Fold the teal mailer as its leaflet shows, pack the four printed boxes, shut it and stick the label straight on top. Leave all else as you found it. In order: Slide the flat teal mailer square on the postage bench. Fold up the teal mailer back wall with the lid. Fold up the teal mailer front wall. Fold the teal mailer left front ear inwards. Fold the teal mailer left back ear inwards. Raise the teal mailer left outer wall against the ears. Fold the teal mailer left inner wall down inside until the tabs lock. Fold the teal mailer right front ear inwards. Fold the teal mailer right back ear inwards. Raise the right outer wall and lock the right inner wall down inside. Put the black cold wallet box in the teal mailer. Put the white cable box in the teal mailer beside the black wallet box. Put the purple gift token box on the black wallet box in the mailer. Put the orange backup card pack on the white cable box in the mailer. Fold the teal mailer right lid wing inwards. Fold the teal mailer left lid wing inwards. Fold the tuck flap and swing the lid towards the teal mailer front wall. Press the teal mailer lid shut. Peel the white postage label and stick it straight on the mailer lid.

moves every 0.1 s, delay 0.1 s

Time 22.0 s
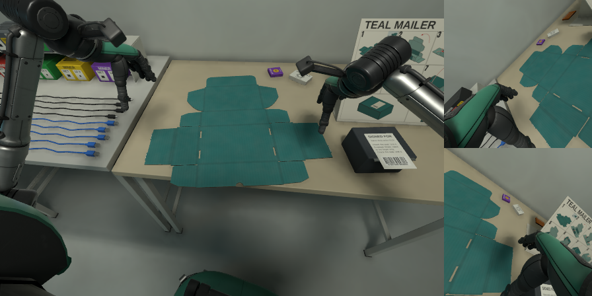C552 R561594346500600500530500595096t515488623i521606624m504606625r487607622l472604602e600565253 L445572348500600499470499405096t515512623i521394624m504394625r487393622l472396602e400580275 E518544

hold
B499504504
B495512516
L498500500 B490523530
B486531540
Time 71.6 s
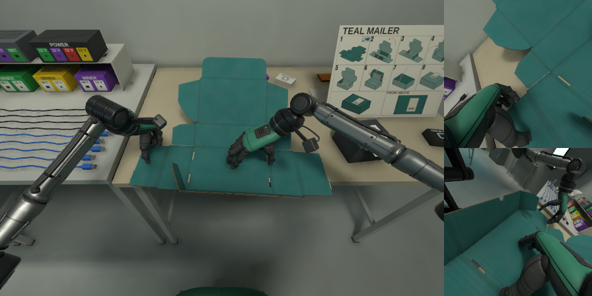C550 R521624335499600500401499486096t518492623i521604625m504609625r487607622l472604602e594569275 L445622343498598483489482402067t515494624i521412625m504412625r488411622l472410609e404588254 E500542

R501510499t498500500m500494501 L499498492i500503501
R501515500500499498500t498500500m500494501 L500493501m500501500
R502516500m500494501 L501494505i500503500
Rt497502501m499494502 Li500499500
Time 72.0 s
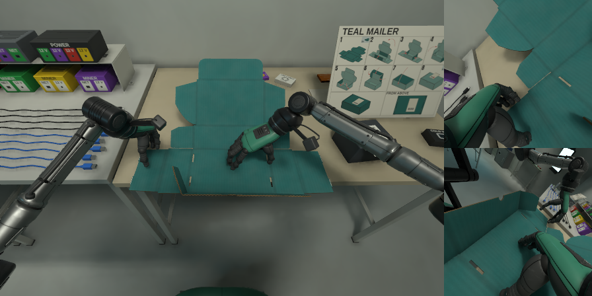C550 R521624335499600501401499483096t518490622i521604625m505607624r487607622l472604602e593570277 L445620342499598481492481402065t515494624i521415626m504412625r488411622l472410609e404588255 E500542

Rt496502500 Li500498500
hold
Rt495503500m498494503
hold
Rt494503500 L499501502
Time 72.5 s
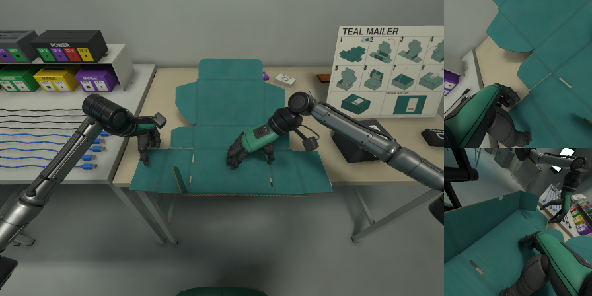C550 R521624335498600501401499483096t518490622i521604625m505607624r487607622l472604602e593570276 L445620342499598481492481402066t515494624i521413626m504412625r488411622l472410609e404588255 E500542

L499501503
Rm498493503
Rt493503500
hold
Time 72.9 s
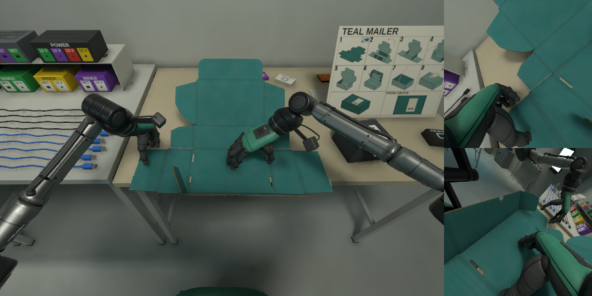C550 R521624335498600501401498483096t517490622i521604625m505608625r487607622l472604602e593570276 L445620342499598481492481402066t515494624i521413626m504412625r488411622l472410609e404588255 E500542

hold
Rm498492503
Rt492503500
hold
L500502502
Rm498492502
Rt492503500m498491502
hold
Rt491503500
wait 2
Rt492504500
hold
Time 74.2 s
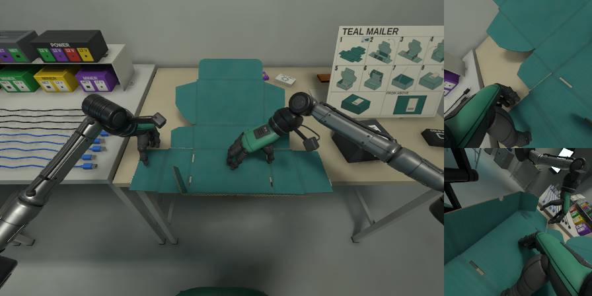C550 R521624335498600501401498483096t514490622i521604625m504607625r487607622l472604602e593570276 L445620342499598481492481402066t515494624i521413626m504412625r488411622l472410609e404588255 E500542

Rm498492503
hold
Rt494503500
Rt495503500
R503516500499500497500m497491502
Rt497502500
Rt498502500
R503516501m498491502
Rt499502501
Rt500502501
hold
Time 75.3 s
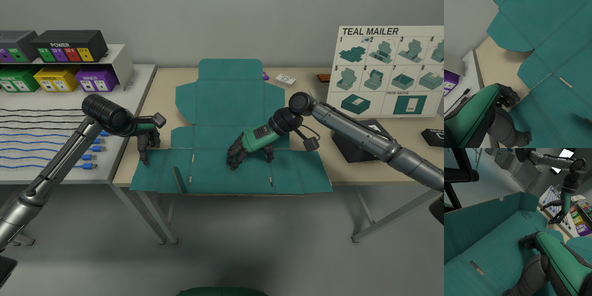C550 R521624335498600501402498482096t512490622i521604625m504606625r487607622l472604602e593570276 L445620342499598481492481402066t515494624i521413626m504412625r488411622l472410609e404588255 E500542

Rt501503501
hold
Rt502503501m498493503
hold
Rt502503501
Rt502502501m498493502
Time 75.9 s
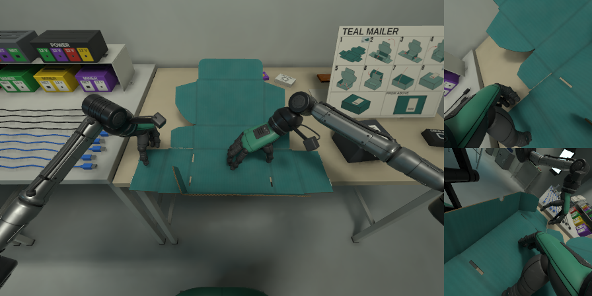C550 R521624335497600501402498482096t513490623i521604625m504606626r487607622l472604602e593570276 L445620342499598481492481402066t515494624i521413626m504412625r488411622l472410609e404588255 E500542

Rt503502501
hold
Rt503502500
Rt504502500
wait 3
Rt504501501
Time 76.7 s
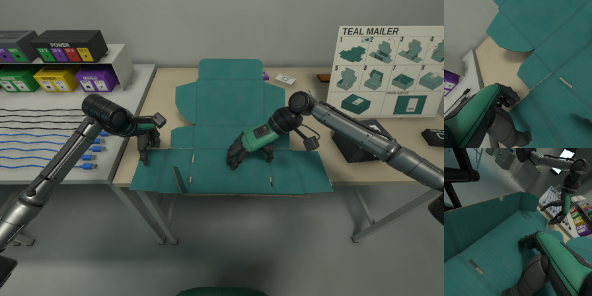C550 R521624335498600501402498482096t514490623i521604625m504606625r487607622l472604602e593570276 L445620342499598481492481402066t515494624i521413626m504412625r488411622l472410609e404588255 E500542

Rt505501501m497493502
hold
hold
Rt505502500m497494501
hold
Rt506502501
Rt506502501m496494502
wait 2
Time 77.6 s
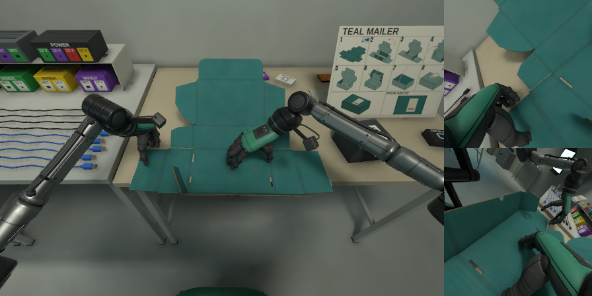C550 R521624335498600501402498481096t514490623i521604625m504606625r487607622l472604602e593570277 L445620342499598481492481402066t515494624i521413626m504412625r488411622l472410609e404588255 E500542

hold
Rt507502501m496494503
hold
hold
Rt507501500
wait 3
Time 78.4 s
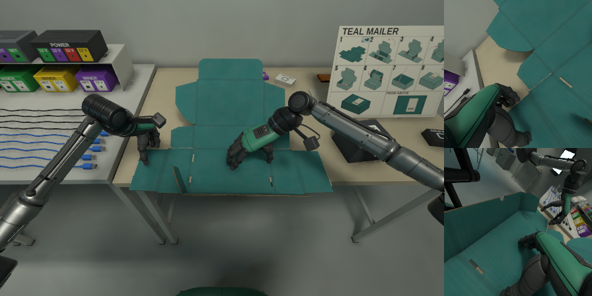C550 R521624335498600501402498481096t517490623i521604625m504607625r487607622l472604602e593570277 L445620342499598481492481402066t515494624i521413626m504412625r488411622l472410609e404588255 E500542

hold
Rt505502501
Rt504502501
hold
Rt504502500
Rm497495502
Rt503502500
Rt503503501
Rt502502501
hold
Rm497494501
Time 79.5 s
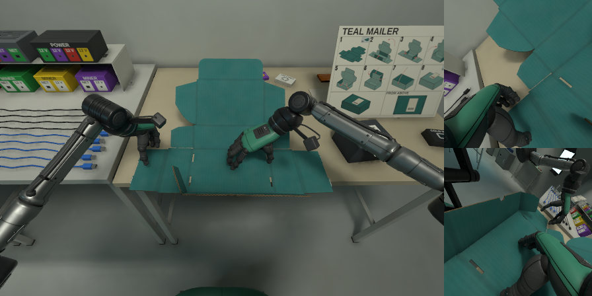C550 R521624335498600501402498482096t516490623i521604625m504606625r487607622l472604602e593570276 L445620342499598481492481402066t515494624i521413626m504412625r488411622l472410609e404588255 E500542

hold
Rt503502500 L501501509496501498500t500495500i500504499m500506500r500505500l500505500
Rm497495502 L503500521491503494500i500509499m500510500r500510500
L505498531487505491500t500495500i500504500m500505500r500510500l500505500
L506498534485506490500t500495500i500505500m500505500r500505500l500505500
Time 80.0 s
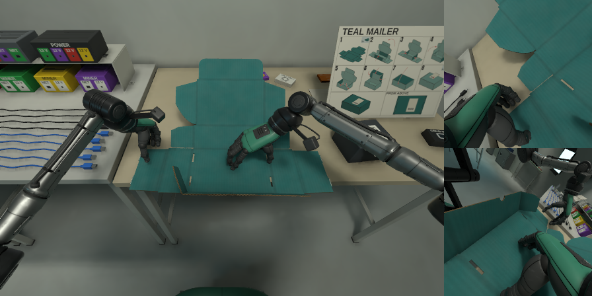C550 R521624335498600501402498482096t516490622i521604625m504607625r487607622l472604602e593570277 L445620347504596473488473404055t515490624i521419625m504420625r488419622l473415609e409585264 E500542

L508499532486506490500t500496500r500502500l500505500
Rt503502501 L513500528487506491500t500496500
L520501519490504494500t500495500i500502500
L528502506t501485498i500508499m500504499
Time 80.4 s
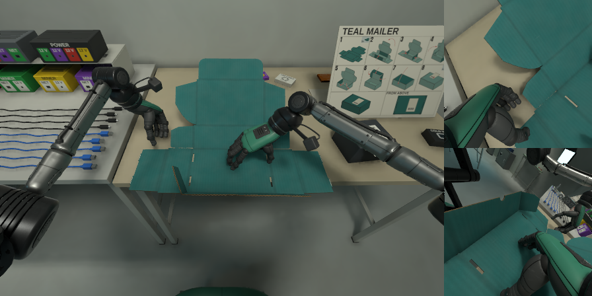C550 R521624335498600501402498482096t516490622i521604625m504607625r487607622l472604602e593570276 L450618358513587453474457413048t515485624i521422625m504423625r488422622l473420609e421576280 E500542

L525499492502500499500t500498500i500501500m500501500
Rm497494503 L513490480507499499500t500504500i500498500m500499500
L506483474509498499500i500496501
L510481474508498499500
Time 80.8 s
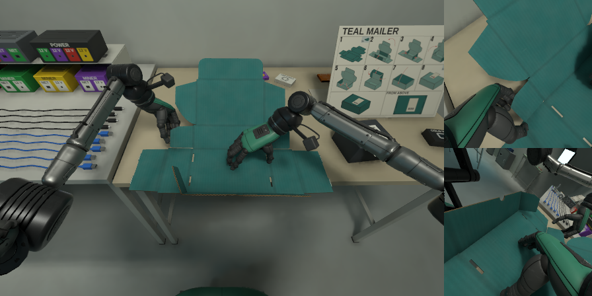C550 R521624335498600501402498482096t516490623i521604625m504607625r487607622l472604602e593570276 L459615353515589457474462411043t515482624i521423625m504424625r488422622l473420609e417583273 E500542

Rt502502500 L518483479507499500500
L526486486506501500500
L532492494506505500500
Rt503503501m497494502 L534498503507509500500
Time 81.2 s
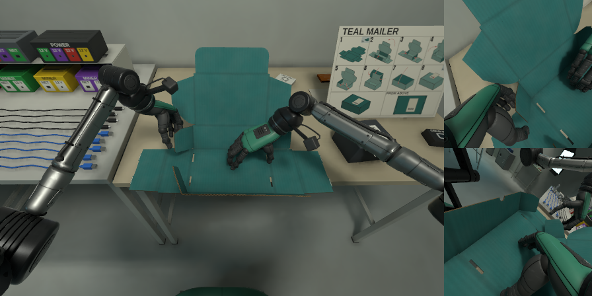C550 R521624335497600501402498482096t516490622i521604625m504607626r487607622l472604602e593570276 L467608345515593468474472408046t515484624i521423626m504423625r488422622l473420609e417587269 E500542

L533505510508510500500
L530513514508510499500
L514506508503505499500
L488485496497497500500
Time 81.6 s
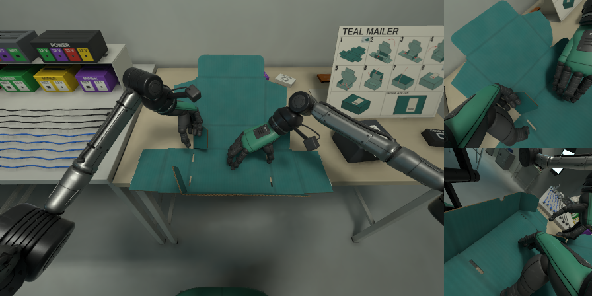C550 R521624335497600501402498482096t516490623i521604625m504606626r487607622l472604602e593570276 L480611348512596476461482410046t515484624i521423626m504423625r488422622l473420609e422587271 E500542

Rm497494501 L468470487493492501500
L460466484493492501500
L462472485497498500500
L468483487503507498500
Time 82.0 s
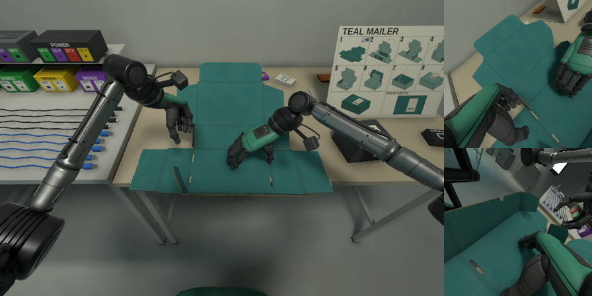C550 R521624335498600501402498482096t516490623i521604625m504606625r487607622l472604602e593570277 L467598342513595471469476408046t515484624i521423626m504423625r488422622l473420609e414585269 E500542

L474493489508513498500
L479498491510515498500
L482500492510516498500
Rm497494503 L483502493510516497500
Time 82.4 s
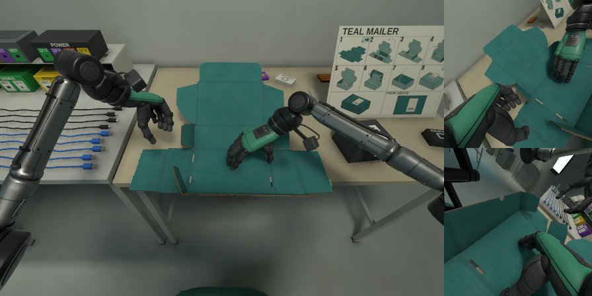C550 R521624335498600501402498482096t516490623i521604625m504606625r487607622l472604602e593570277 L457595337512597481452488413046t515484624i521423626m504423625r488422622l473420609e404586260 E500542

L484502493510515497500
L484502493510515497500
L483502493510516498500
L483502493510516498500e492503481
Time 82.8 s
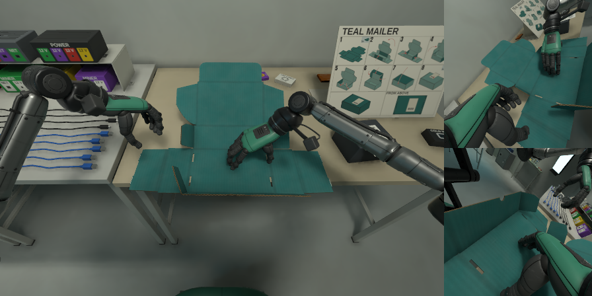C550 R521624335498600501402498482096t516490623i521604625m504607625r487607622l472604602e593570276 L449595334513599494433504425046t515484624i521423626m504423625r488422622l473420609e398586250 E500542

L487502495508512498500
L494502499503506499500
Rm497494502
hold
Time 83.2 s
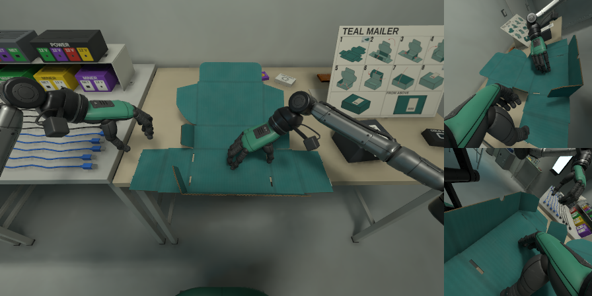C550 R521624335498600501402498482096t516490623i521604625m504607625r487607622l472604602e593570276 L445595332515599501424512436046t515484624i521423626m504423625r488422622l473420609e397587247 E500542

hold
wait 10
Rm497494501
hold
hold
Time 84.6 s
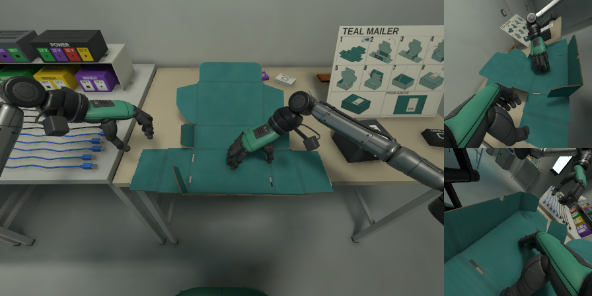C550 R521624335498600501402498482096t516490623i521604625m504607625r487607622l472604602e593570277 L445595332515599501424512436046t515484624i521423626m504423625r488422622l473420609e397587247 E500542

Rm497494502
hold
hold
hold
Rm497494503
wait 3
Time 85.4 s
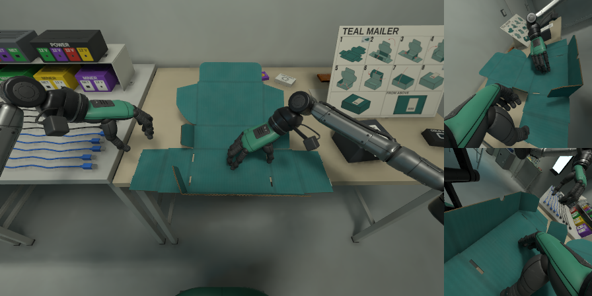C550 R521624335498600501402498482096t516490623i521604625m504607625r487607622l472604602e593570276 L445595332515599501424512436046t515484624i521423626m504423625r488422622l473420609e397587247 E500542

L500501502
hold
hold
hold
hold
hold
hold
hold
hold
hold
hold
hold
hold
Rm497493502
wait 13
L492512491503504495500t500503500i500496499m500497500r500497500l500497500
L483523481507508490500t500509500i500491499m500491500r500491500l500491500
L478528476509509487500t500510500i500490500m500490500r500490500l500491500
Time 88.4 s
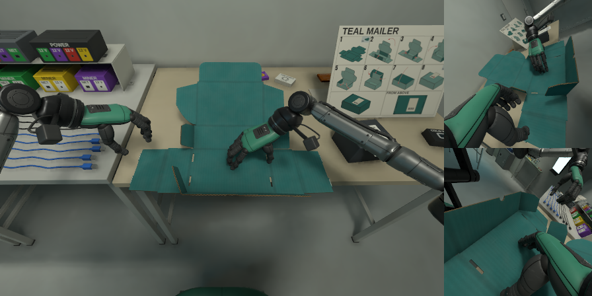C550 R521624335498600501402498482096t516490623i521604625m504606625r487607622l472604602e593570276 L442600327522597505422521441053t515487624i521419625m504419625r488418622l473416609e397589238 E500542

L478527476509508487500t500507500
L478528477508508488500l500498500
L479528477508509488500
L479528477508509488500
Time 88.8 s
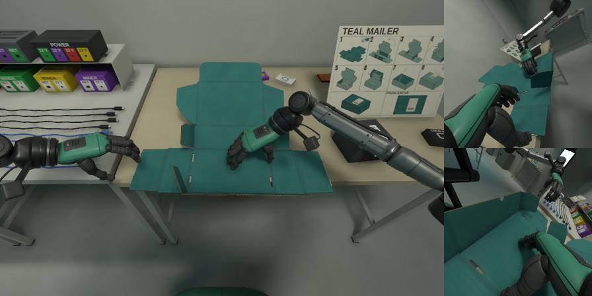C550 R521624335498600501402498482096t516490623i521604625m504606625r487607622l472604602e593570276 L433611317541590514421543455067t515494624i521412625m504412625r488412622l472410609e401594222 E500542

L479528477508509488500
Rm498494502 L479529477508509488500
L480531479508509489500
L485539486505507492500
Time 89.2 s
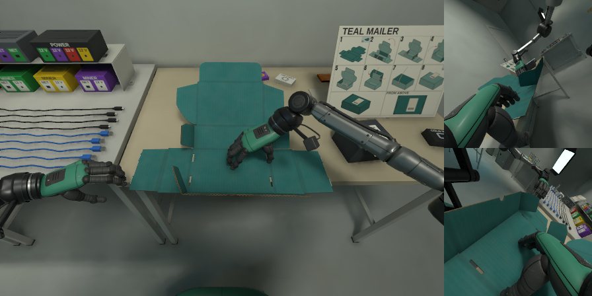C550 R521624335498600501402498482096t516490623i521604625m504606625r487607622l472604602e593570276 L425622306558579520426561472067t515494624i521412625m504412625r488412622l473410609e405596217 E500542

L492546494503505495500
L499550500
L506548503
Rm497494502 L523536505
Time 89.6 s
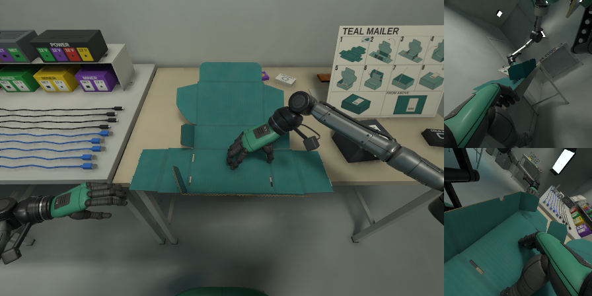C550 R521624335498600501402498482096t516490623i521604625m504606625r487607622l472604602e593570276 L424642304563575519429566477067t515494624i521412625m504412625r488412622l473410609e408598223 E500542

L535518506
L522491505499503501500
L501470504499507502500
L492464506499513503500
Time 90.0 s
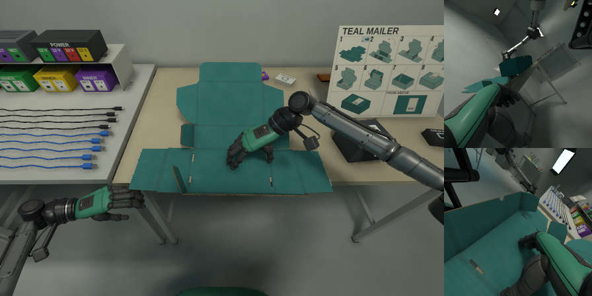C550 R521624335498600501402498482096t516490623i521604625m504607625r487607622l472604602e593570276 L432640306563576516426565480067t515494624i521412625m504412625r488412622l473410609e410600223 E500542

L493469508499517504500
L496475510499518505500r500500499
L499477511499519505500e482485531
L502475512500519506500e479479531
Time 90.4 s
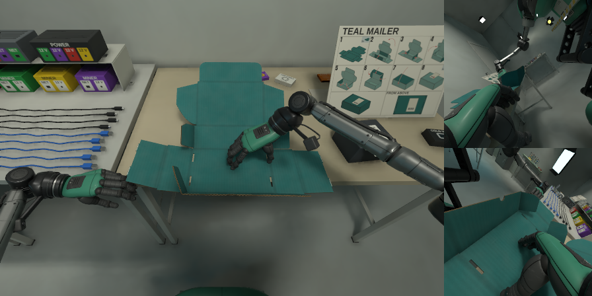C550 R521624335498600501402498482096t516490623i521604625m504606625r487607622l472604602e593570276 L430629308559580499420559500067t515494624i521412625m504412625r488413621l473410609e402594235 E500542

L504473514500518507500e478476531
L508469516501515508500e480474529
L512466518501511509500e483475526
L517463518502506510500e487478520
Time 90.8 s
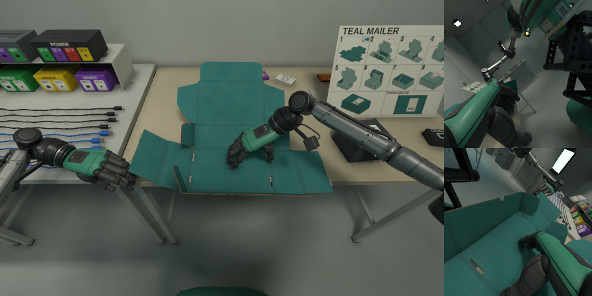C550 R521624335498600501402498482096t517490623i521604625m503606625r487607622l472604602e593570276 L432616314548587488415549520067t515494624i521412625m505412625r488412621l473410609e394584247 E500542

L522465517502502510500e494485516
L526467516502499509500
L530470516502497509500m499500500
L534474515502494509500m499500501
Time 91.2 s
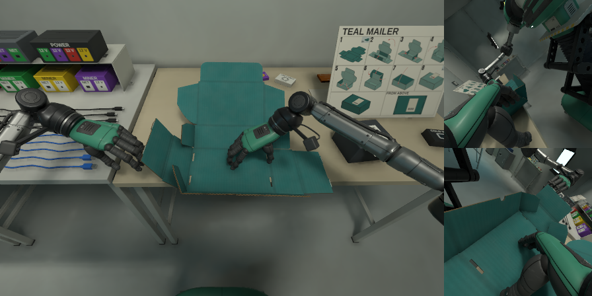C550 R521624335498600501402498482096t517490623i521604625m503606625r487607622l472604602e593570276 L442602320534593491409536522067t515494624i521412625m504413625r488412621l473410609e393579254 E500542

L537477512502491509500
Rm499494502 L540481508501488510500
L541486505501487510500m499499500
L538495502501490507500
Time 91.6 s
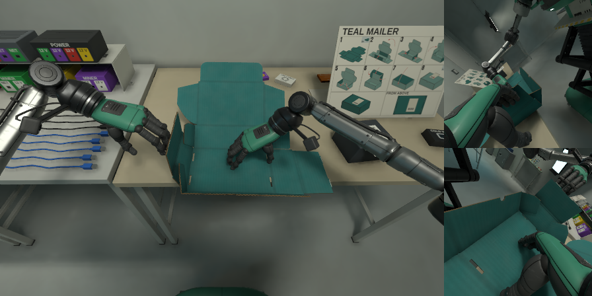C550 R521624335498600501402498482096t517490623i521604625m504606625r487607622l472604602e593570276 L458593323521598497402521508066t515494624i521412625m504414626r488412621l473410609e395578258 E500542

L534504500501494505500m500498499
L530508500500496505500
L530510501500497506500m500498500
L528513501500498507500m500498500
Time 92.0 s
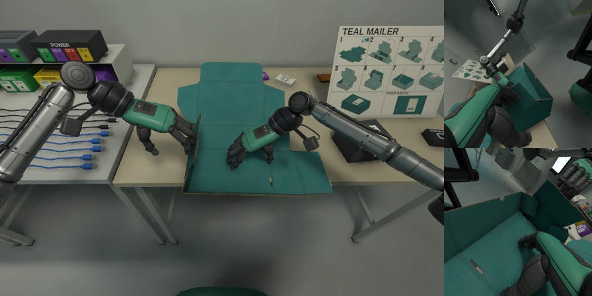C550 R521624335498600501402498482096t517490623i521604625m504606625r487607622l472604602e593570276 L471595323512599499401512501067t515494624i521412625m504413625r488412621l473410609e400580262 E500542

L527517501500499507500
L524521502500500507500
L518522502500500505500m500501500
L500507502500500501500
